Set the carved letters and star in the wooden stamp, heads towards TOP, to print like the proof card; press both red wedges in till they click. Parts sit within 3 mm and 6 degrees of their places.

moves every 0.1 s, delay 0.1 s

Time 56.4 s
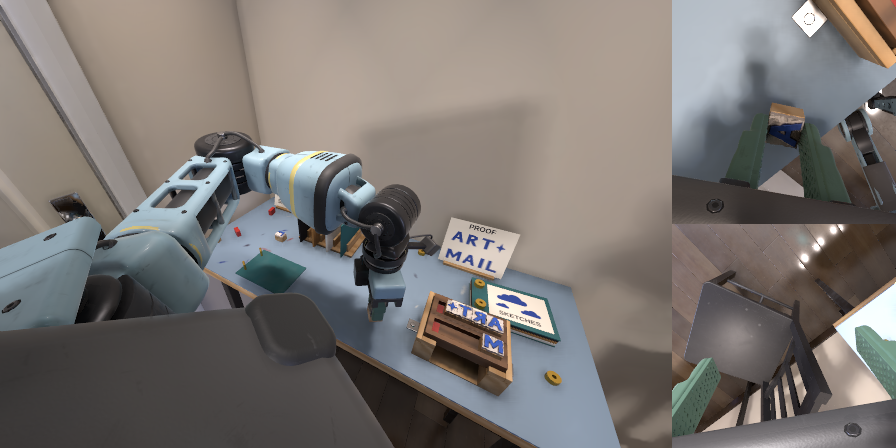C535 R583536219500600499446501584110e594506147 L523598316499600500500500400026e457538353 E557535

L528474488500515500500
L535477485500517500500
L541482482500518500500
L544490480500517500500
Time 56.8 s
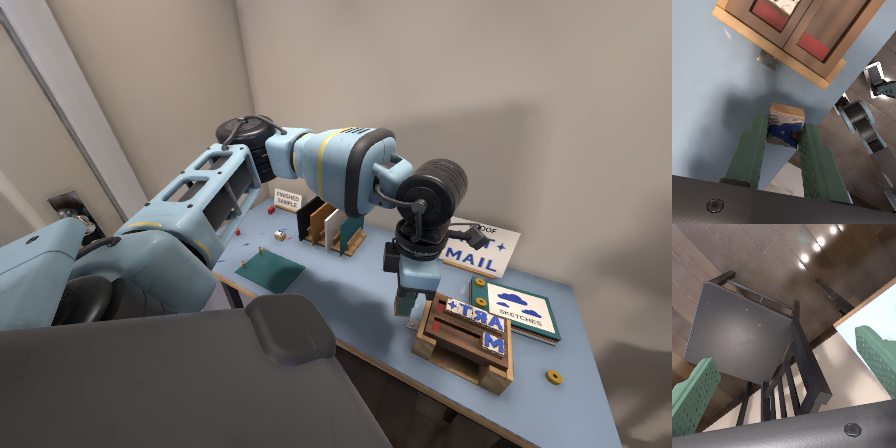C535 R583535219500600499446500584110e594505147 L537588310499600500477500403026e473532350 E557535

L543498481500516500500
L536501485500514499500
L527501488500511499500e526497489
L518503492500507499500
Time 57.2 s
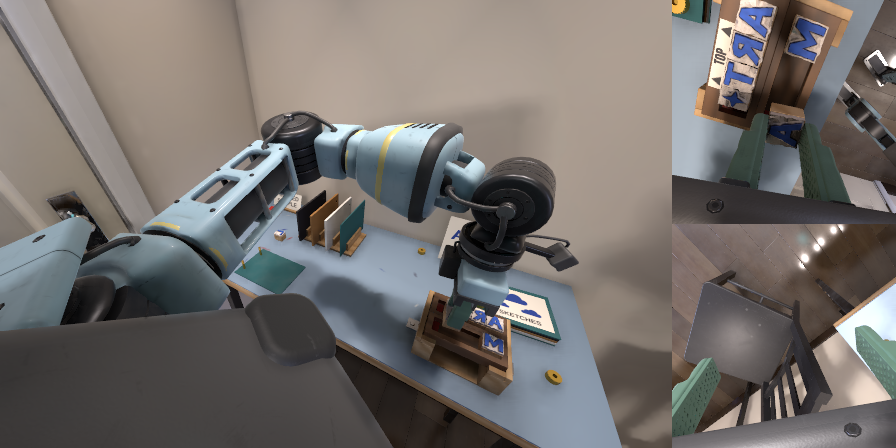C535 R583536219500600499446500584110e594505147 L553586302499600500455500411026e490531345 E557535

L512505494500504500500
L507504497500502500500
hold
hold
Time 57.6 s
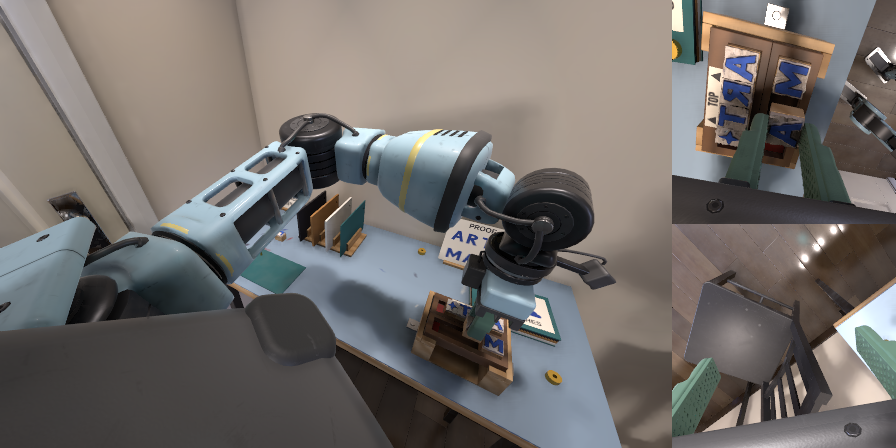C535 R583536219500600499446500584110e594505147 L558588300499600501450500413026e493531343 E557535

hold
hold
L500504501
L500509501
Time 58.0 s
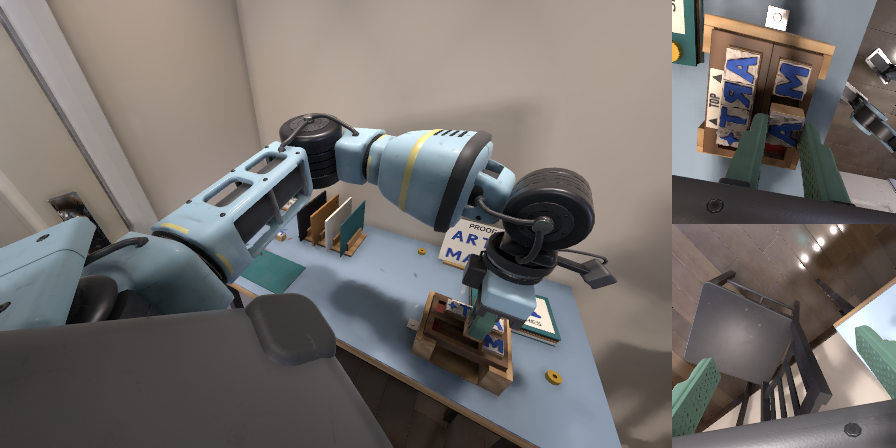C535 R583536219500600499446500584110e594505147 L558588300500600501450500413026e493531343 E557535

L500511500
L500510500
L500509500
L500509500
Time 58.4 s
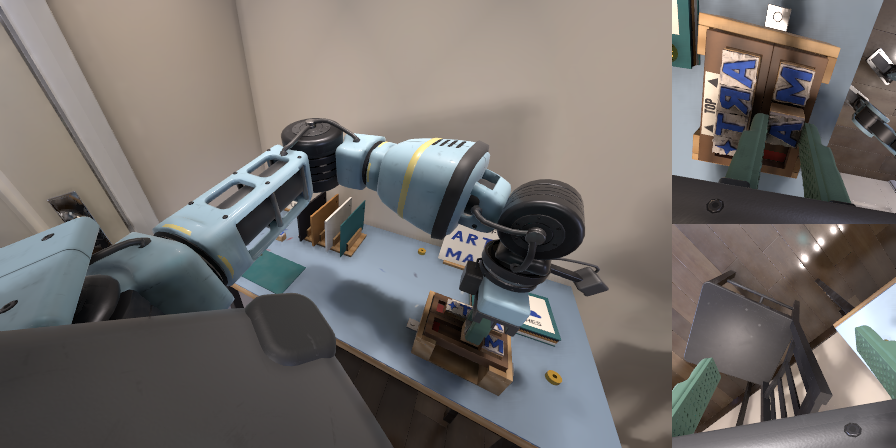C535 R583536219500600499446500584110e594505147 L558592300500600501450500413026e494533343 E557535

L500508500
L500507500
L500505500
L500504500
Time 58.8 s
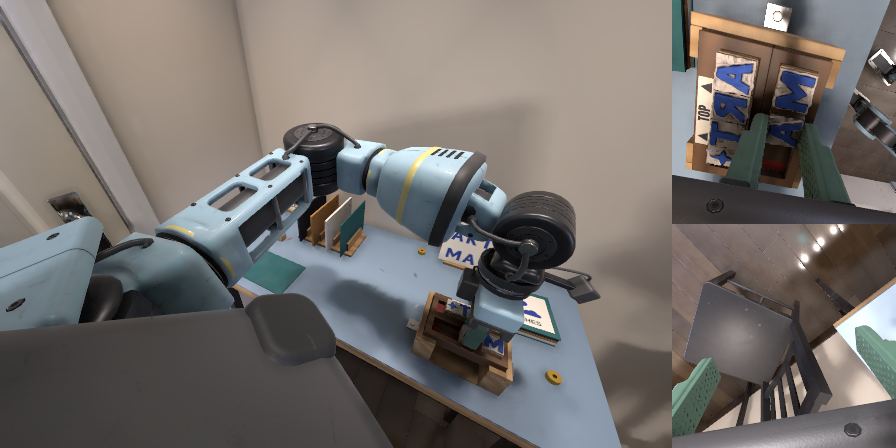C535 R583536219500600499446500584110e594505147 L558595300500600501450501413026e494535344 E557535

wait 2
L501502499
L503500498
L503500498
L502500499500500500510
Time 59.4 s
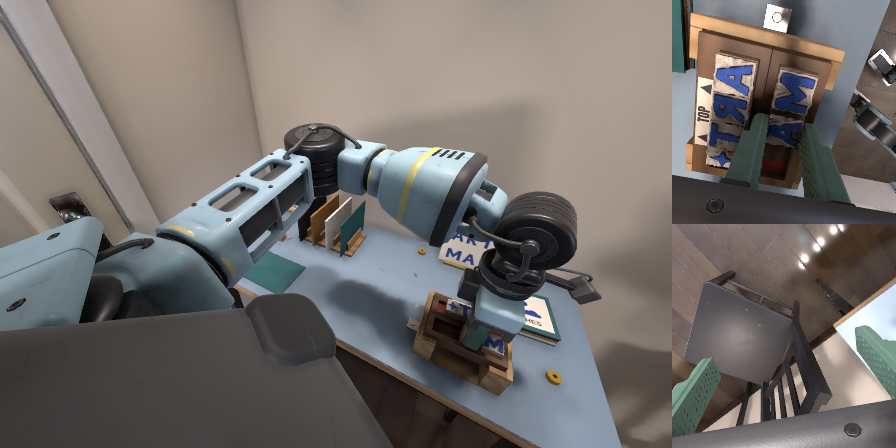C535 R583536219500600499446500584110e594505147 L559595300500600501450500413026e494535343 E557535

L500500499500500500507
hold
L500500500
L500499500
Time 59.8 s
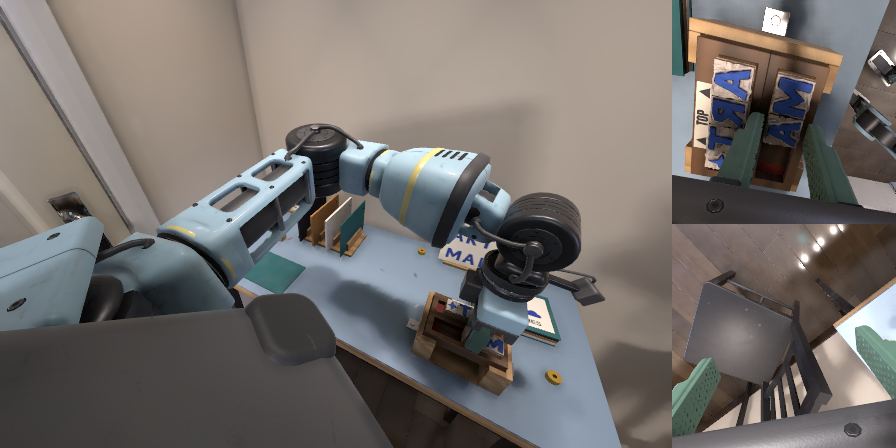C535 R583536219500600499446500584110e594505147 L559595300500600501450500413033e495535343 E557535

L500493500
L499486501500501500524
L491484506500503500500
L483486510500505500500
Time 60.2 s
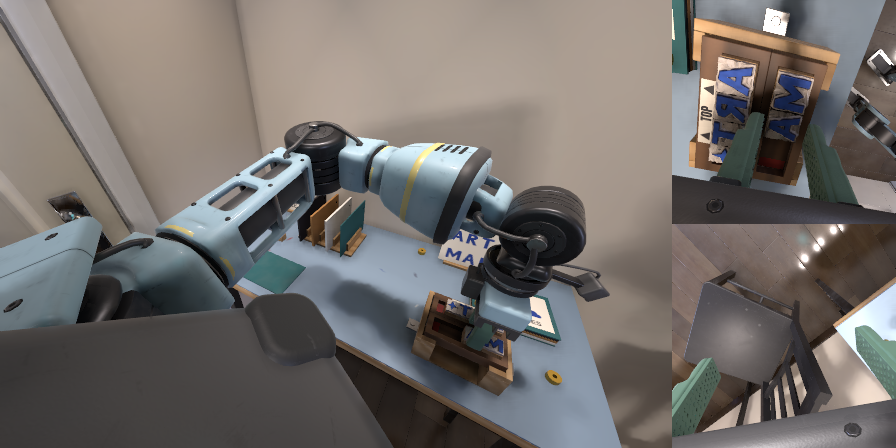C535 R583536219500600499446500584110e594505147 L559592300500600501450500414036e494534343 E557535

L477491514500506500500
L472497517500506500500e468497512
L465500521500508500500
L459500524500510500500
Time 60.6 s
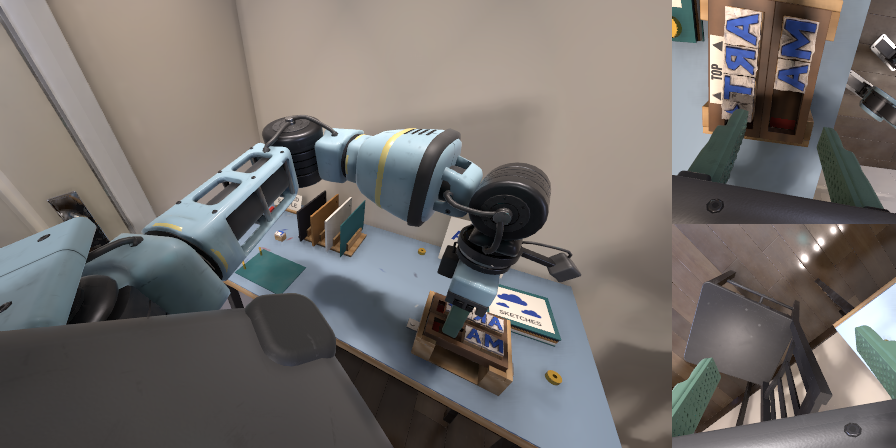C535 R583536219500600499446500584110e594505147 L548588307500600501442501419057e479532349 E557535

L456500526500511501500
L455500527500511501500
L455500527500511501500
L455501527500511500500
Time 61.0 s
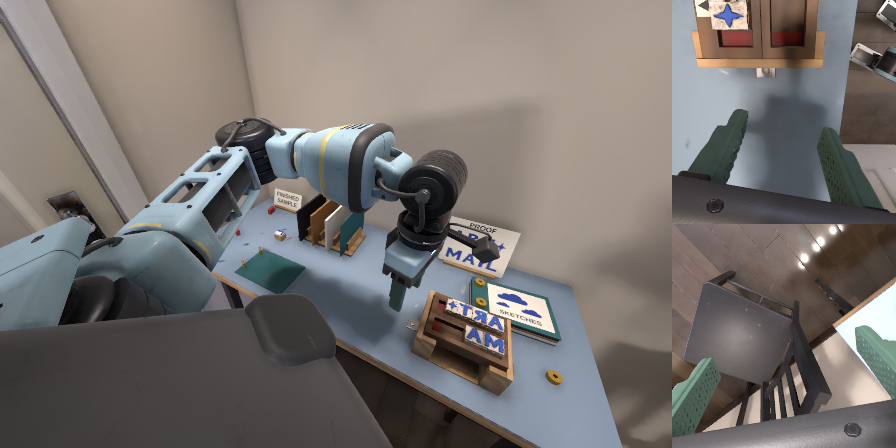C535 R583535219500600500446500584110e594505147 L528588318500600501429500430057e456536353 E557535

L455501526500511500500
L455500526500511501500
L455500527500511501500
L456501527500511501500
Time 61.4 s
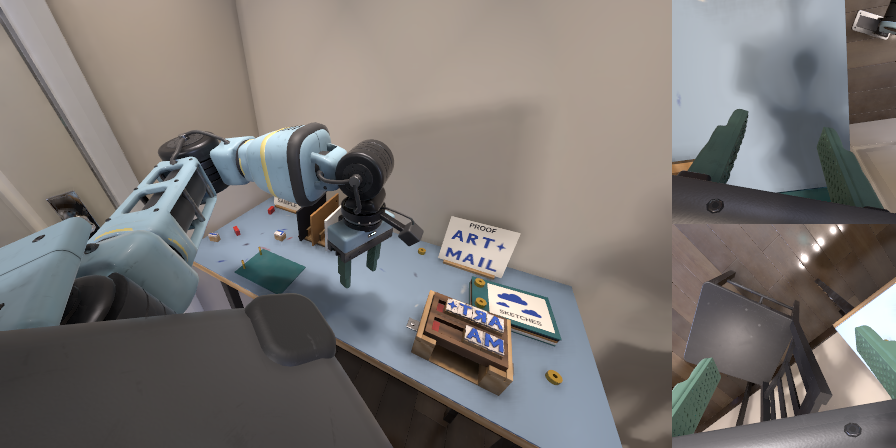C535 R583535219500600499446500584110e594505147 L511588329500600500419500441057e437541351 E557535

L455501527500511501500
L455500527500511500500
L456500526501511500500
Re500500499 L455500526501511501500e463515475
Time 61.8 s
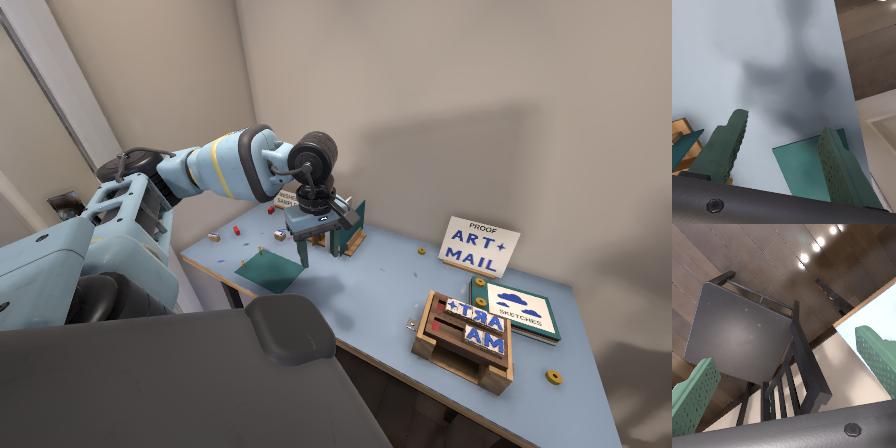C535 R583535219500600499446500584110e594505147 L489588342501600500410500457057e410547340 E557535

L455501527500511501500e468516475
L456502527500511500500e470514474
L456504527500511501500e473507475
L455506527500512501500e475498475
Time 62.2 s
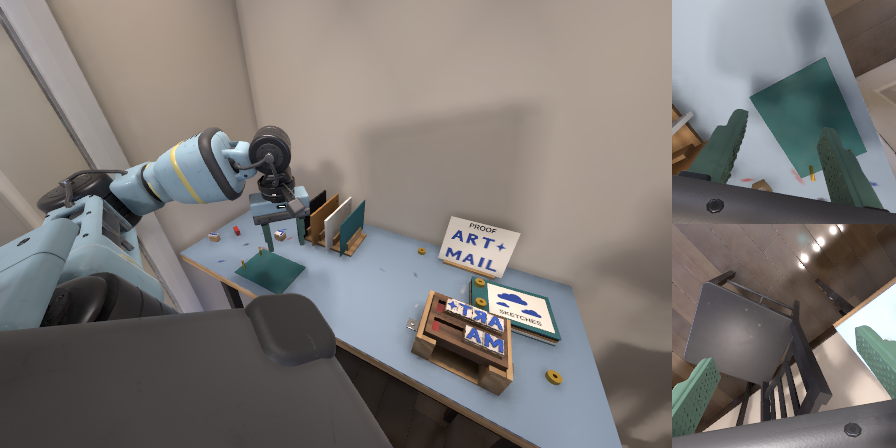C535 R583535219500600499446500584110e594505147 L470588354501600500404501472057e397553328 E557535

L455506527501512501500e477494476
L456506526501511500500
L456507526500511500500e486496481
L456507527500511501500e487491483
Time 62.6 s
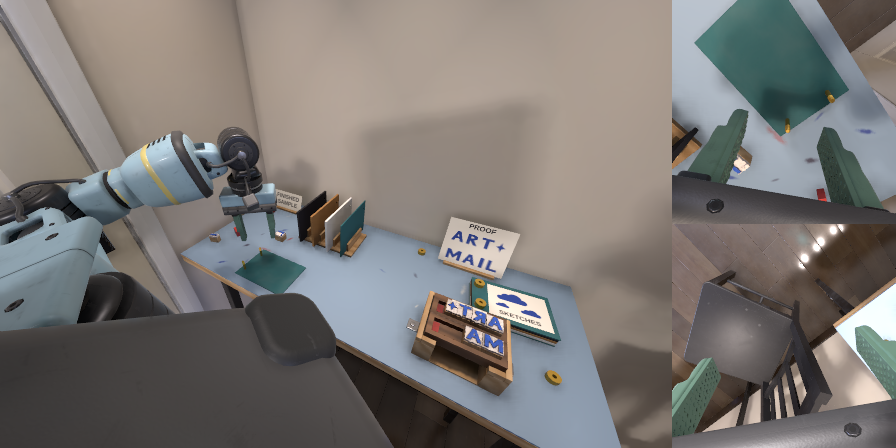C535 R583536219500600499446500584110e594505147 L451592366500600500401500489057e389552319 E557535

L456507527501511501500e491493487
L457507527501512500500e494498491
L456507527500512500500e496500494
L456507526500511500500e498501497
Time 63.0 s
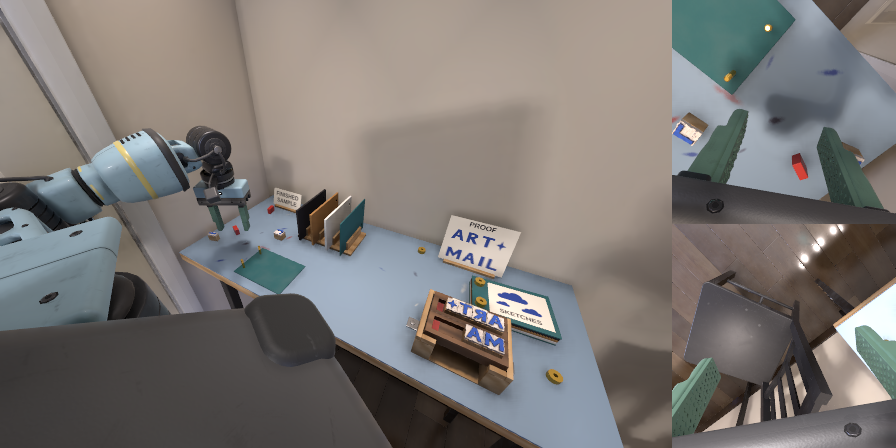C535 R582535219500600499446500584110e594505147 L434594376500600500400500504057e386549315 E557535

L460508523500510501500e500500500
L467509520501509501500e501499502
Re501502501 L480511513501506501500e501501502
L491512506500503500500
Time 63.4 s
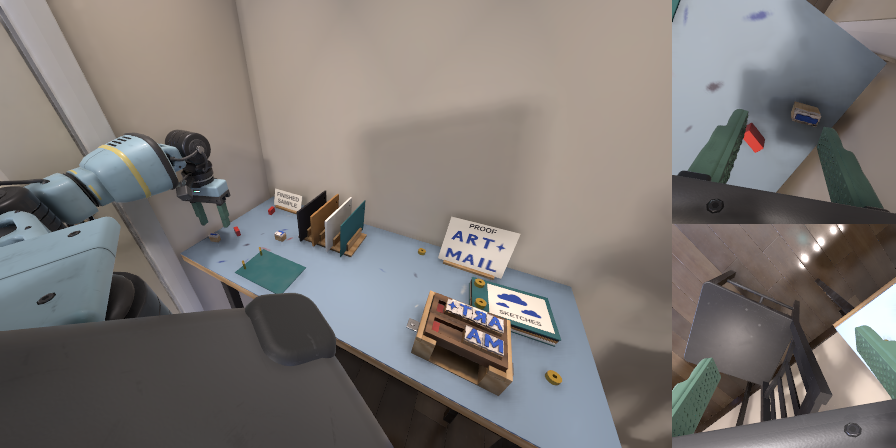C535 R583536219500600499446500584110e594505147 L417598387500600500402500519057e386550315 E557535

L498508502500502500500
hold
hold
L500500500
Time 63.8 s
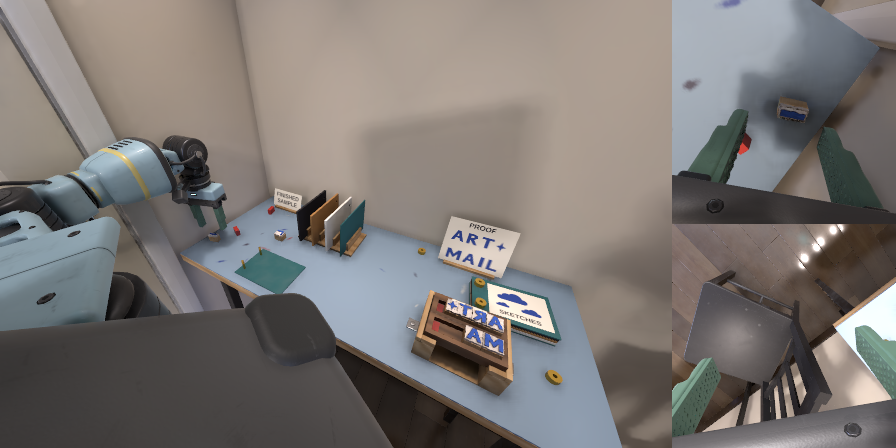C535 R583536219500600499446500584110e594505147 L414601388500600500403500522057e386550315 E557535

L500501500
L500505501
L501510501
L501512501
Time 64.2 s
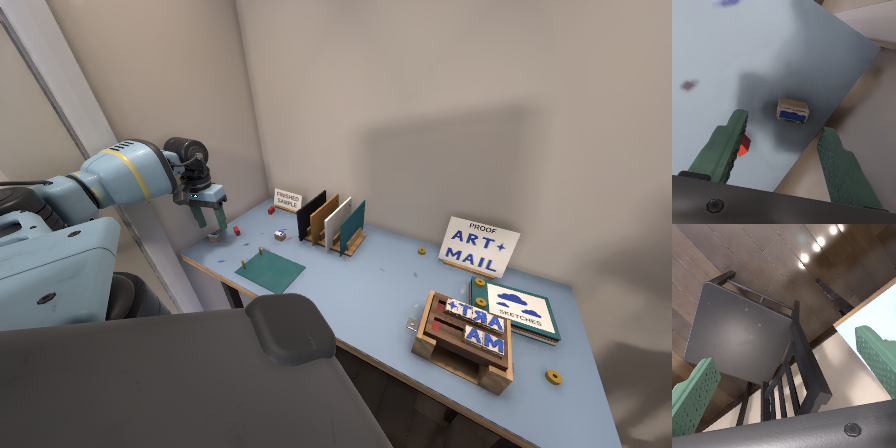C535 R583536219500600499446500584110e594505147 L414603388500600500402500522057e386550316 E557535

L501513501
L500512501
L500509500500500500495
L500505500
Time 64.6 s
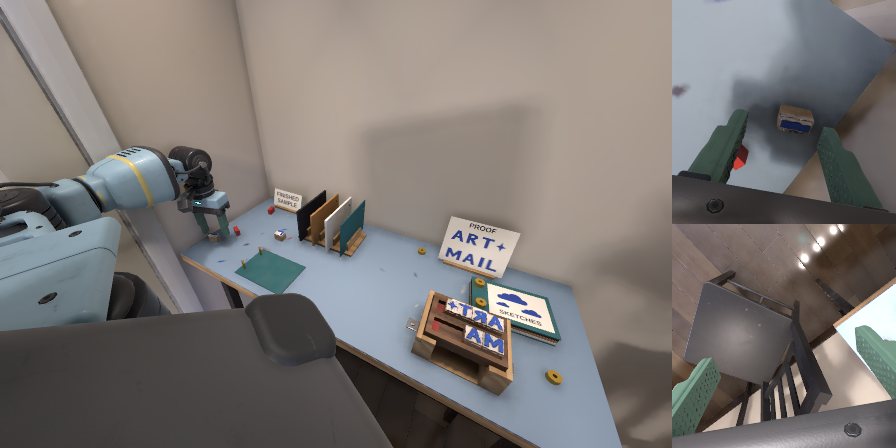C535 R583536219500600499446500584110e594505147 L414608389500600500402500522057e387550316 E557535

L500503500
hold
hold
L500500500500500500470
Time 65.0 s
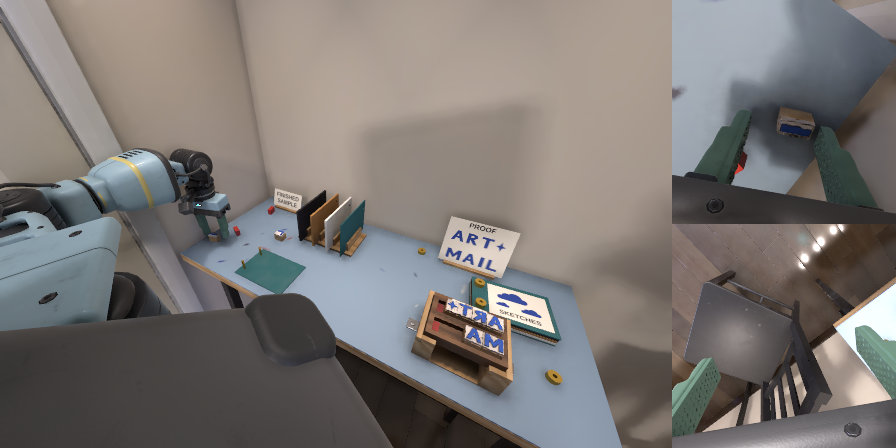C535 R583536219500600499446500584110e594505147 L414609389500600500402500522052e387550316 E557535

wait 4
L500500500500500500495
hold
hold
L500493500500499500500
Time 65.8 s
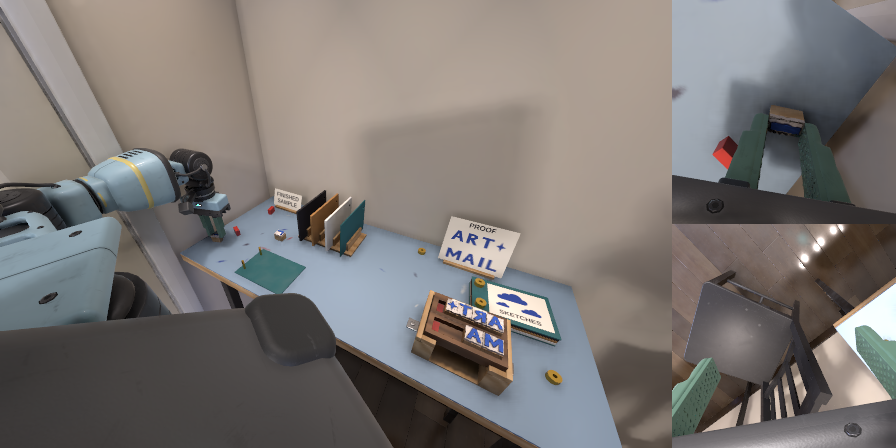C535 R583536219500600499446500584110e594505147 L414609389500600500402500522026e387550316 E557535

L502486499500498500500e499500498
L509482494500495500500e499502498
L517480489500493500500
L523483485500493500500
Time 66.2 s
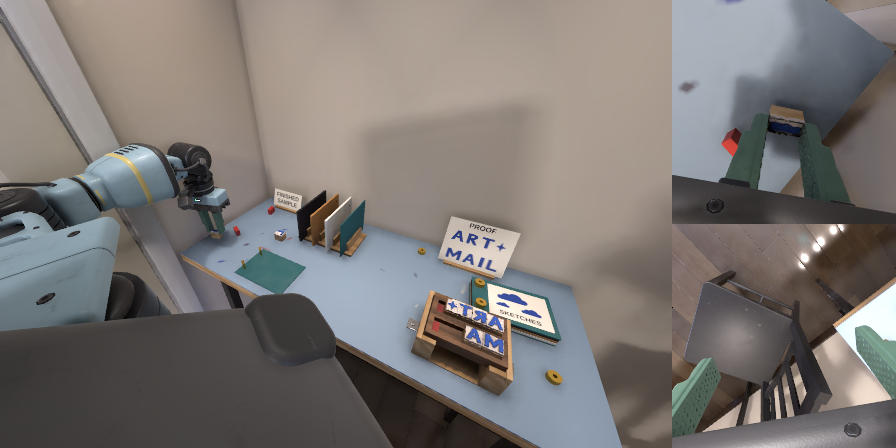C535 R583535219500600499446500584110e594505147 L416604388500600500402500518026e386550315 E557535

L529488483500492500500
L536490479500491500500e501499502
L542488475500490500500e502503503
L544487473499489500500
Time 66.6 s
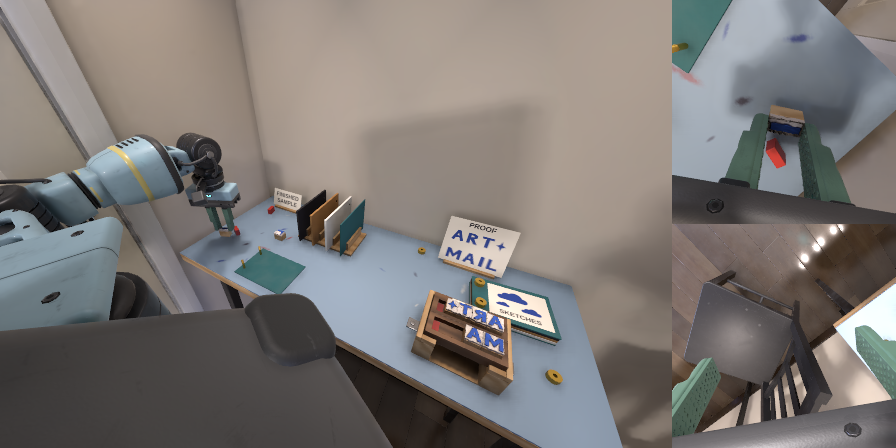C535 R583536219500600499446500584110e594506147 L431597379499600501400499504026e386550315 E557535

L544488473499488499500
L545487473500488499500
L545487473500488500500e512500517
L545487473499488500500e516502521
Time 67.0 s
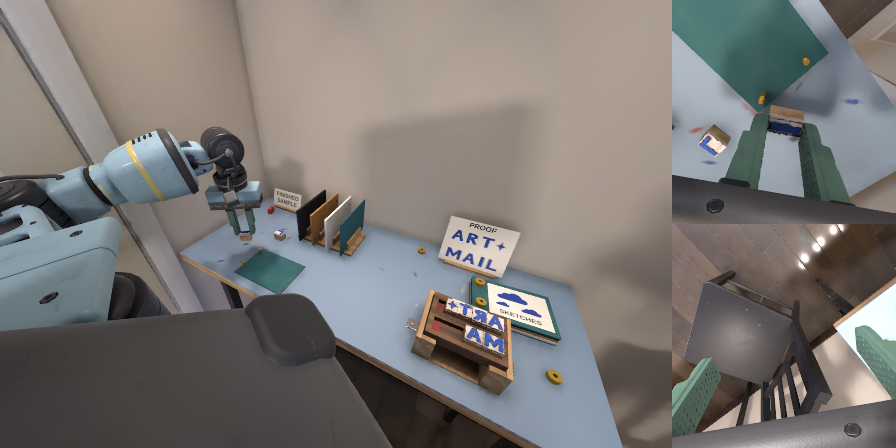C535 R582535219500600499446500584110e594505147 L450591366499600501401499487026e390548321 E557535

L545488474499488499500
L545491473500488499500
L545493473500488499500
L545496473499488500500
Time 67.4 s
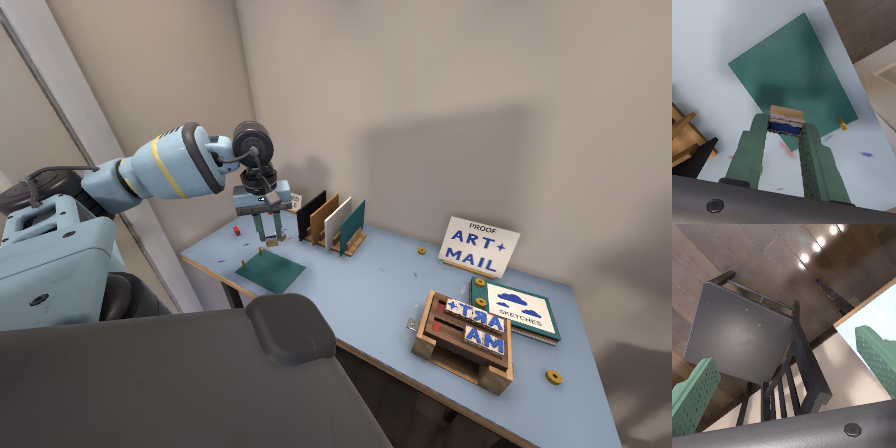C535 R583536219500600499446500584110e594505147 L467587356499600501404500471026e396548328 E557535

L546498473499488500500
L547500472500488499500
L546500472500488499500
L545500473500488500500
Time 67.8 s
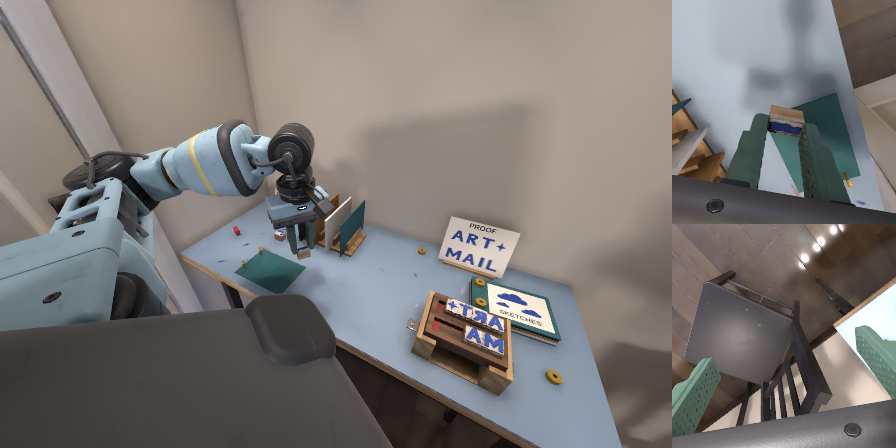C535 R583536219500600499446500584110e594505147 L487586344499600500411500455026e411546340 E557535

L546500473500488500500
L546501473500488499500e552495519
L546501473500488499500e554493515
L546500473500488499500e555492511
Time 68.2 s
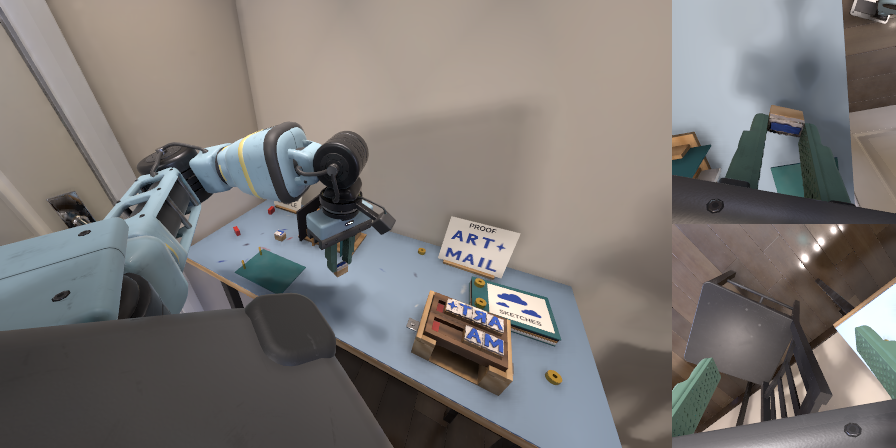C535 R583536219500600499446501584110e594506147 L507587332499600501420499440026e433545350 E557535

L546500472499489499500
L546499472500489499500
L546500473500488500500
L546501473500488500500
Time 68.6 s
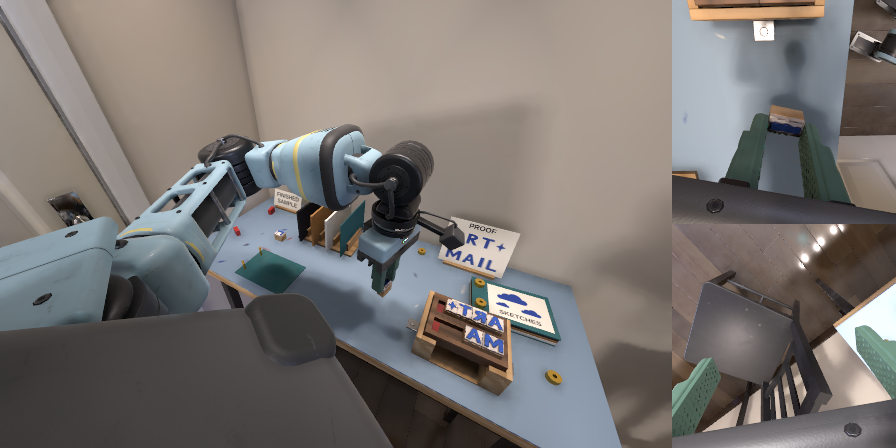C535 R583536219500600499446500584110e594506147 L527587319499600500432500427026e458542353 E557535

L545501473500489499500e553495490
L539500476500490499500
L531500481500492499500
L522502487500494499500
